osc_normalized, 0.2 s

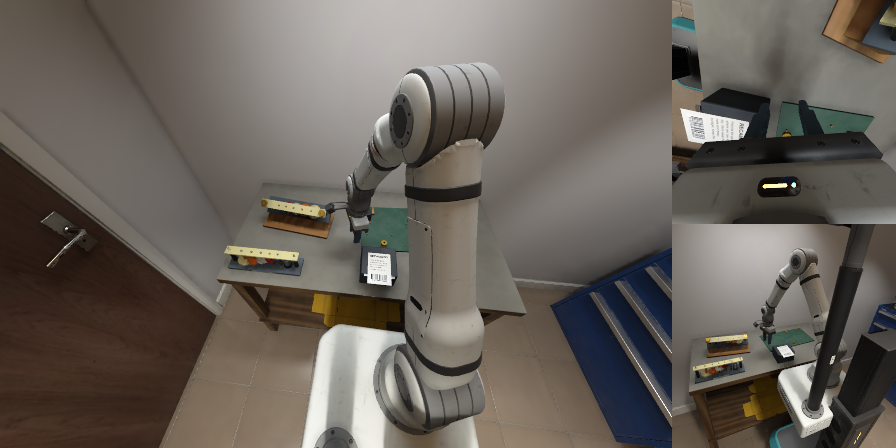R 480 157 106, -1 1 -100, 94 34 0, 42. Base. Head 8 51. Camera -1 160 746, 63 8 -77, 13 -99 0

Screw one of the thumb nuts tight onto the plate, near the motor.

[0.095, -0.285, -0.016, -0.002, 0.002, 0.071, 0.25, 0.000, 0.000, 0.000, 0.000, 0.000]
